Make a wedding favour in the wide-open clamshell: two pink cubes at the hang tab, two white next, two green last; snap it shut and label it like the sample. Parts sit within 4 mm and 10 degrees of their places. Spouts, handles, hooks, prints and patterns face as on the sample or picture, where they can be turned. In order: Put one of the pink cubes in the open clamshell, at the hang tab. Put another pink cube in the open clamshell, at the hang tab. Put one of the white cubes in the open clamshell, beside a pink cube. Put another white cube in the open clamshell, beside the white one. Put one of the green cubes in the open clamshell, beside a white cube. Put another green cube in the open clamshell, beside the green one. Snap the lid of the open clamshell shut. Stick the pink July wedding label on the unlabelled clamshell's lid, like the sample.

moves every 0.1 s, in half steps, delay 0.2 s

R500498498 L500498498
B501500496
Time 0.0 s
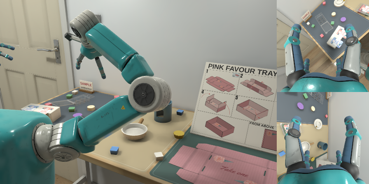C521 R460559492500567574593472525126t500427623i572500623m500572623r428500623e506564414 L352569537564567537571467438126t500573623i573500623m500427623r427500623e265582521

B504500484
B507500467
L502498500 B511499452
R502498500 B514497442
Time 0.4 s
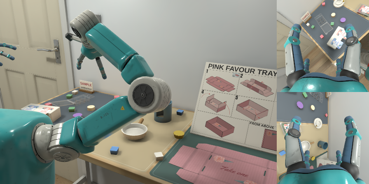C521 R462559490502567574593472523126t500427623i572500623m500572623r428500623e506564413 L355569538565567535569467436126t500573623i573500623m500427623r427500623e267582523

R502498500 L504498502 B516496435
B516495434
B516492441
B516490450
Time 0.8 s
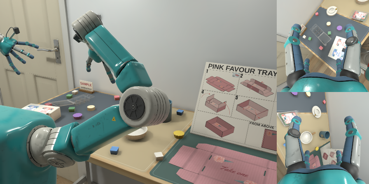C521 R473559477517567572596472504126t500427623i572500623m500572623r428500623e502565395 L378569546571567522555467423126t500573623i573500623m500427623r427500623e286582546

B514488459
B511486473
B507485485
R498496500 L496496498 B503484498
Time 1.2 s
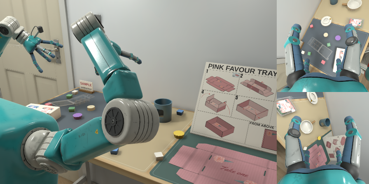C521 R482559465530567568595472486126t500427623i572500623m500572623r428500623e494565376 L402569549573568508540467414126t500573623i573500623m500427623r427500623e313582568

L494496499
hold
hold
hold
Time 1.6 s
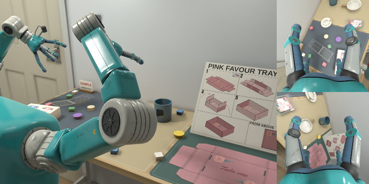C521 R483559465531567568595472485126t500427623i572500623m500572623r428500623e493564375 L403569550573567507539467414126t500573623i573500623m500427623r427500623e318582572

hold
L492514505502504500500t500498500i498500500m500502500r502500500 B500500500
L483530510504510502500t500490500i490500500m500510500r510500500
L475542512506520501500t500488500i488500500m500512500r512500500
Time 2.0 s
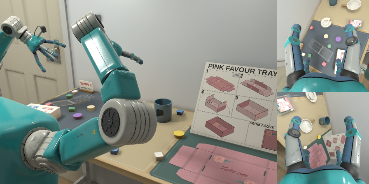C521 R483559464531567568595472485126t500427623i572500623m500572623r428500623e493564375 L403569550574567507539467414126t500573623i573500623m500427623r427500623e317582571

L475548514508528501500t500489500i489500500m500511500r511500500
L475550516510532503500t500492500i489500500m500511500r511500500
L473550517512534503500t500494500i489500500m500511500r511500500
L473552517512536503500t500495500i489500500m500511500r511500500
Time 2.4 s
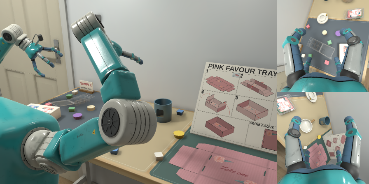C521 R483559464531567568595472485126t500427623i572500623m500572623r428500623e493564375 L398579553573568499524473407107t500560623i560500623m500440623r440500623e310590572

L473552517510534503500t500495500i489500500m500511500r511500500
L475550516511534505500t500494500i489500500m500511500r511500500
L475550516513534505500t500493500i489500500m500511500r511500500
L475550516512534503500t500492500i488500500m500512500r512500500
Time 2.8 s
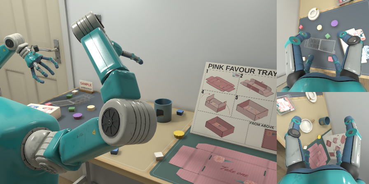C521 R483559464531567568595472485126t500427623i572500623m500572623r428500623e493564375 L392591557570570487500481402087t500553624i547500623m500453623r453500623e303600571

L473552517512536503500t500491500i488500500m500512500r512500500
L473552517512536503500t500491500i489500500m500511500r511500500
L475550516512534503500t500489500i494500500m500506500r506500500
L477550516512534503500t500488500i495500500m500504500r504500500
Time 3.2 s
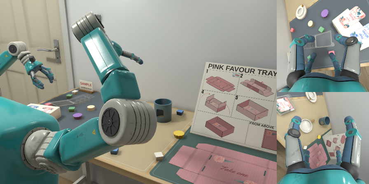C521 R483559464531567568595472485126t500427623i572500623m500572623r428500623e493564375 L387603560563574476475490404064t500543624i534500624m500466624r466500624e299609570

L477548514512532503500t500497499i494500498m500506498r506500498
L481544512510530503500t500489496i481500493m500519493r519500493
L485540509508526503500t500497499i497500499m500503499r503500499
L491534507506518501500t500489498i490500497m500510497r510500497
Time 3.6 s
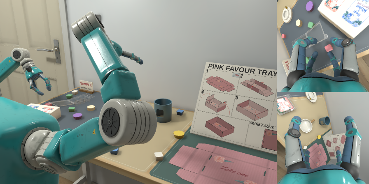C521 R483559464531567568595472485126t500427623i572500623m500572623r428500623e493564375 L381614564554578468452498412047t500533623i527500623m500473623r473500623e297616568

L494524503504510502500t500501502i509500503m500491503r491500503
L498512498t500501501
L500502498
Li505500501
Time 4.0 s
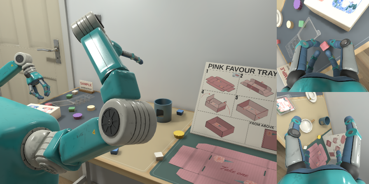C521 R483559464531567568595472485126t500427623i572500623m500572623r428500623e493564375 L380621565549580465442500419034t500526622i521500621m500479621r479500621e297620567

hold
hold
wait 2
L498494500
hold
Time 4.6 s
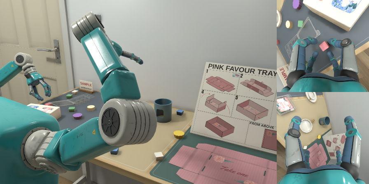C521 R483559464531567568595472485126t500427623i572500623m500572623r428500623e493564375 L380621565549580465442500418043t500528623i528500623m500472623r472500623e297621567

L500496498
hold
hold
Lr507500501
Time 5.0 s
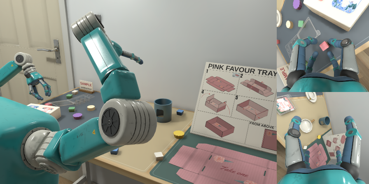C521 R483559464531567568595472485126t500427623i572500623m500572623r428500623e493564375 L380621565549580465442500418043t500528623i528500623m500472623r472500623e297620567

Lr513500496
Lr515500494
Lr515500493
Lr514500492
Lr513500491
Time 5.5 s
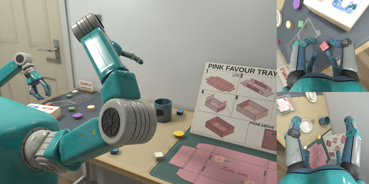C521 R483559464531567568595472485126t500427623i572500623m500572623r428500623e493564375 L380621565549580465442500418043t500528623i528500623m500472623r483500620e297620567

Lr513500490
Lr512500490
Lr511500489
Lr510500489
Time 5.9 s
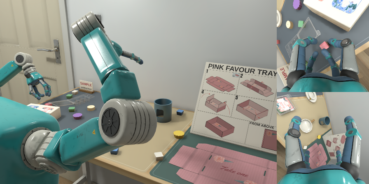C521 R483559464531567568595472485126t500427623i572500623m500572623r428500623e493564375 L380621565549580465442500418043t500528623i528500623m500472623r498500611e297620567

Lr509500488
Lr508500488
L500498500r507500487
L506510503r505500488
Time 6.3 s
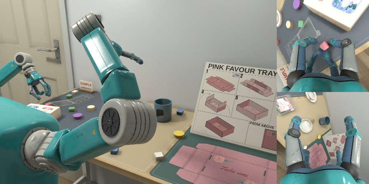C521 R483559464531567568595472485126t500427623i572500623m500572623r428500623e493564375 L380621565549580465442500418043t500528623i528500623m500472623r510500598e297620567

L513522507500502500500r503500490
L513532507r501500492
L511536505
L504532502
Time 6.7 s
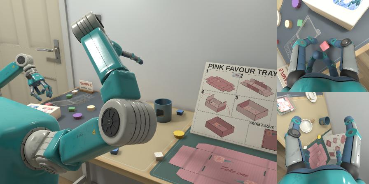C521 R483559464531567568595472485126t500427623i572500623m500572623r428500623e493564375 L381623566549580465442500419043t500528623i528500623m500472623r517500584e298622568

L500522500
L500510498
L500502498
hold
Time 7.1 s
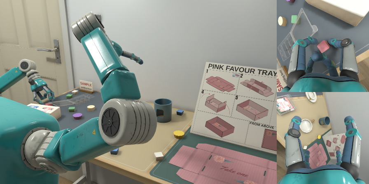C521 R483559464531567568595472485126t500427623i572500623m500572623r428500623e493564375 L382631567549580465441500419043t500528623i528500623m500472623r517500579e298626567

hold
Lt500493501m500508501
Lt500490501
Lt500491500m500509500
Lm500505499
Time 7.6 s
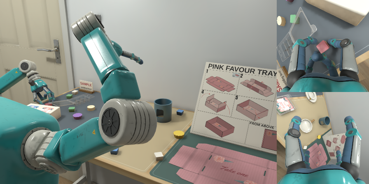C521 R483559464531567568595472485126t500427623i572500623m500572623r428500623e493564375 L383631566549580465441500419037t500525623i528500623m500475624r517500579e298626566

hold
Lt500498500m500503499
Lt500497500m500504499
Lt500496499m500506498
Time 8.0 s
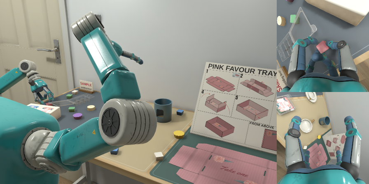C521 R483559464531567568595472485126t500427623i572500623m500572623r428500623e493564375 L382631567549580465441500419026t500519623i528500623m500480623r517500579e298626566

Lt500495498m500507498
Lt500495497
Lt500494496m500508497
hold
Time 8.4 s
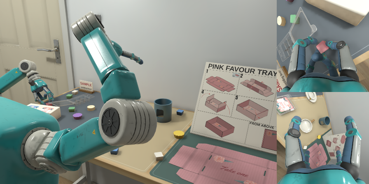C521 R483559464531567568595472485126t500427623i572500623m500572623r428500623e493564375 L382631567549580465441500419024t500518624i528500623m500481624r517500579e298626566

L500494498
L500478500500498498500
L502460500500492500500
L510456503500480500500
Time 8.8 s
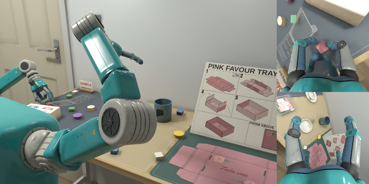C521 R483559464531567568595472485126t500427623i572500623m500572623r428500623e493564375 L383630566549580465442500419024t500518622i528500623m500481624r517500579e298626566

L522462504500468500500
L531470507500462500500
L537478511500462500500
L541486510502462500500
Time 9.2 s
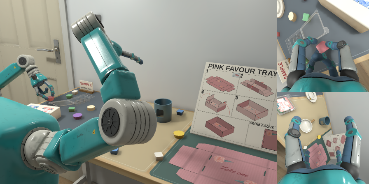C521 R483559464531567568595472485126t500427623i572500623m500572623r428500623e493564375 L386622568554580474457500410024t500518622i528500623m500481624r517500579e299621568

L543492510502462500500
L545492510500462498500
L545494510500462498500
L543494512500462500500
